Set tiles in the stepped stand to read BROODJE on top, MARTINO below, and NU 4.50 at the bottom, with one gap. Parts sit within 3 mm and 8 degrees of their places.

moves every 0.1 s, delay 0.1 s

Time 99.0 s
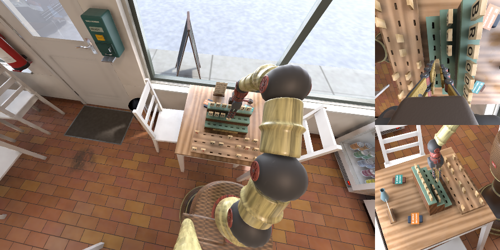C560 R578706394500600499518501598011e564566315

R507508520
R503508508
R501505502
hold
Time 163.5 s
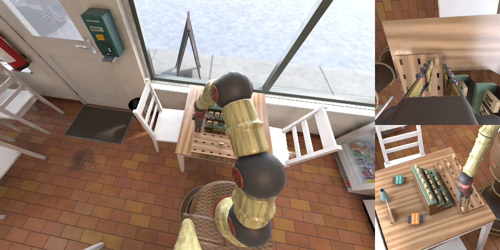C560 R520730377500600500518500598026e533574319

hold
hold
hold
hold
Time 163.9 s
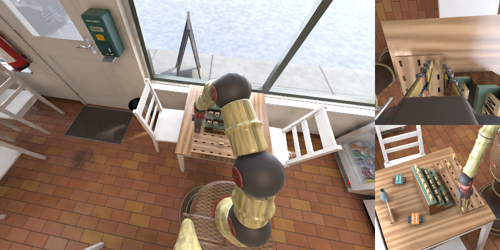C560 R519731377499600500518500598026e532575319

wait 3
R502507499
R502516499500500500474
R501516498
R500508499
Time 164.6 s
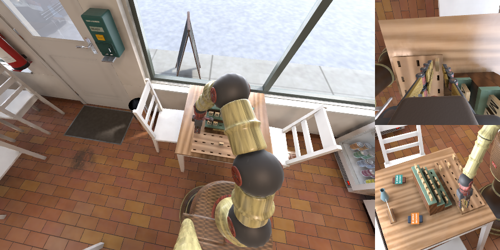C560 R520734377500600500518500598026e532578321

R500501499
hold
hold
hold
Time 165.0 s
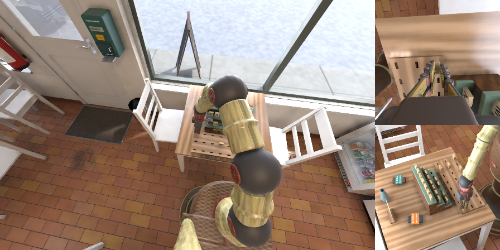C560 R520737377500600500518500598012e532579322

hold
hold
R501492499
R501485499
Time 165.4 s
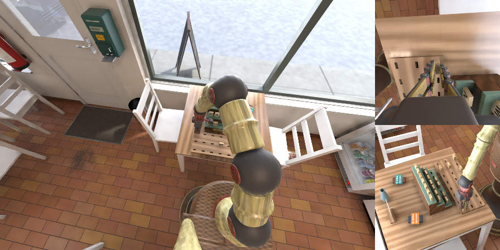C560 R520737377500600500518500598011e532579322

R501477499
R503472499
R511468500
R521466501
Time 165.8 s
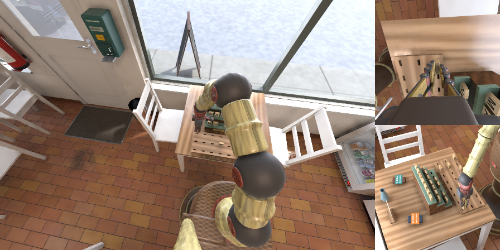C560 R520730377500600500518500598011e533574318

R534468502
R543472503
R549477504
R550480504
